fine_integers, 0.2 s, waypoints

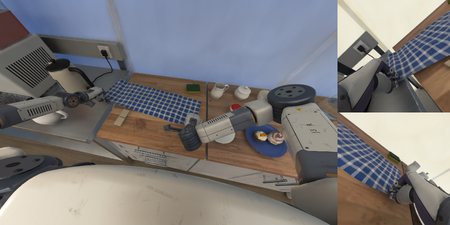R 444 -49 24, 27 -4 -96, 95 -15 27, 0, tips 15 39 126, 24 48 125, 6 50 126, -10 43 56, -22 42 51. L 530 504 29, 28 -4 -96, -95 14 -28, 0, tips 16 -36 125, 26 -49 125, 6 -50 126, -10 -43 56, -22 -42 51. Base. Camera 119 11 589, 56 10 -83, 17 -98 0
44362,-4911,2367,22179,18975,2614,0,1490,3864,12552,2406,4775,12488,633,5044,12566,-994,4327,5595,-2189,4163,5055,52994,50365,2869,-19174,22256,-3220,0,1606,-3647,12514,2573,-4928,12543,601,-4973,12590,-1006,-4329,5554,-2183,-4193,5108,0,0,0

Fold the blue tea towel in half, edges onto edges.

44444,-4825,2353,22182,18961,2590,0,1926,7459,10775,1810,3201,11758,442,3432,11602,-1020,4273,5568,-2081,4003,5185,53024,50485,2766,-19205,22333,-3132,0,1931,-7148,10840,1741,-3213,11738,451,-3345,11607,-1014,-4295,5563,-2138,-4165,5140,-1,22,0
